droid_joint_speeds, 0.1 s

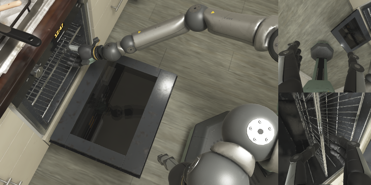R joints 22 58 -40 61 2 -26 -93, 647 -716 545, 70 -52 -49, -35 35 -87, 30, tips 0 -25 145, 23 23 147, 0 23 147, -23 24 147. L joints 143 -13 -135 60 -74 72 -119, 560 -22 998, 0 0 -100, 0 -100 0, 126, tips 0 76 145, 23 -74 147, 0 -74 147, -23 -74 147. Torso joints 482. Camera 692 -46 1578, -23 -34 -91, -91 40 8

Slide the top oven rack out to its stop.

[0.44, -0.28, -0.07, -0.73, -0.12, 0.36, -0.22, 0.83, 0.000, 0.015, 0.000, 0.000, -0.016, 0.000, 0.000, -0.015, 0.000, 0.000, -0.015, 0.000, 0.00, 0.01, 0.01, 0.01, 0.00, -0.01, 0.00, 0.00, 0.000, 0.000, 0.000, 0.000, 0.000, 0.000, 0.000, 0.000, 0.000, 0.000, 0.000, 0.000, 0.000]
